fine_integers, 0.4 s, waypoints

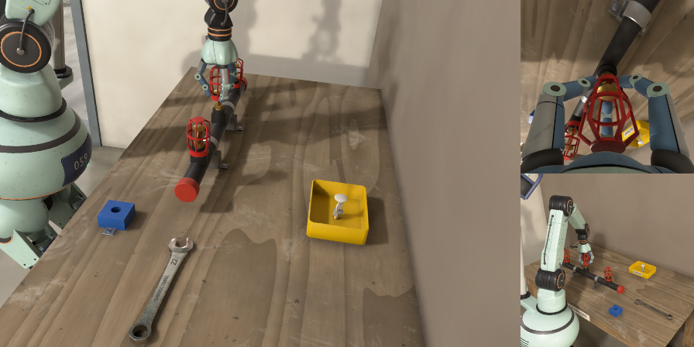R 382 179 961, 1 1 -100, 100 0 1, 38, tips 0 -26 146, 23 14 146, -24 14 146. Base. Camera 639 -943 1471, -10 83 -55, 99 16 7
38192,17934,96118,-22185,-22230,-132,3801,0,-2579,14576,2337,1415,14597,-2415,1398,14590,0,0,0

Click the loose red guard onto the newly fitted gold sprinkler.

38163,17941,94124,-22193,-22231,-154,2334,0,-322,13469,-821,-259,12699,685,-302,12691,-5,3,0
